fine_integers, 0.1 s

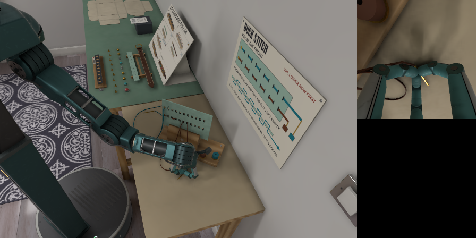R 260 -500 -1, 0 -1 -100, -92 -39 0, 0, tips 0 -6 137, 10 6 137, -6 4 137. Base. Camera -194 -753 889, 56 37 -74, 59 -81 4
26021,-49993,-130,26136,-17355,60,0,0,-570,13730,1017,587,13690,-611,353,13726,0,0,0

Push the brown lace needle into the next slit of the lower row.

25951,-49932,255,26137,-17373,16,404,0,956,12525,-781,-411,12127,1176,-640,12062,2,0,-2
